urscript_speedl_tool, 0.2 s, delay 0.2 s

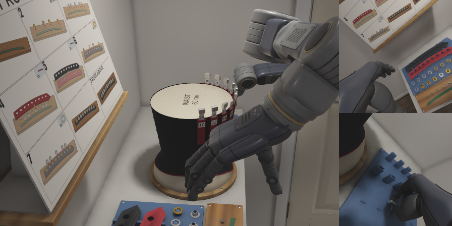R 118 700 1236, 3 99 16, -96 -1 28, 0, tips 15 37 124, 16 54 125, 6 44 69, -10 40 61, -21 40 55. L 80 365 461, 0 100 0, 99 0 -14, 96, tips 15 12 123, 21 -106 124, 4 -106 125, -13 -107 122, -28 -104 102. Base. Camera 728, -2 46 89, 100 5 0

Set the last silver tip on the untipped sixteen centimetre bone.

speedl(in_tool([-0.022, -0.006, -0.229, -0.14, 0.03, -1.02]), a=5) # right
rq_move(255) # right
set_thumb([0.000, 0.000, 0.000]) # right
set_index([0.000, 0.000, 0.000]) # right
set_middle([0.000, 0.000, -0.009]) # right
set_ring([0.000, 0.004, -0.012]) # right
set_little([-0.002, 0.004, -0.006]) # right
speedl(in_tool([0.002, 0.001, -0.001, 0.00, 0.00, 0.00]), a=5) # left
rq_move(0) # left
set_thumb([0.000, 0.000, 0.000]) # left
set_index([0.000, 0.000, 0.000]) # left
set_middle([0.000, 0.000, 0.000]) # left
set_ring([0.000, 0.000, 0.000]) # left
set_little([0.000, 0.000, 0.000]) # left
set_base([0.000, 0.000, 0.00])
